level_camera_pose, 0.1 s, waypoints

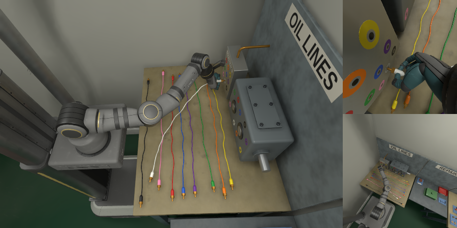R 191 766 677, 54 55 64, -3 77 -64, 3, tips 15 28 90, 16 49 92, 6 38 52. Base. Camera 810, -6 84 54, 100 7 0
R548691419554555564497577436003t500500500i500500500m500500500 B500500500

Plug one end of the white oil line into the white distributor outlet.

R549691419554555564497577436000t501504499i501496498m500499501 B501500499
